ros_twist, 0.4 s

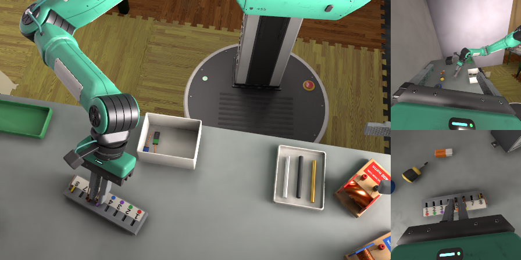R 598 -402 50, 51 -22 -83, -40 -92 0, 11. L 581 80 322, -3 -100 -7, -93 5 -36, 110. Camera 839 -181 903, -43 -3 -90, -8 100 0

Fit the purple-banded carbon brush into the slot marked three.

right_twist: {linear: {x: 0.000, y: 0.000, z: -0.027}, angular: {x: 0.00, y: 0.00, z: 0.00}}
right_gripper: {position: 0.011}
left_twist: {linear: {x: 0.000, y: 0.000, z: 0.000}, angular: {x: 0.00, y: 0.00, z: 0.00}}
left_gripper: {position: 0.110}
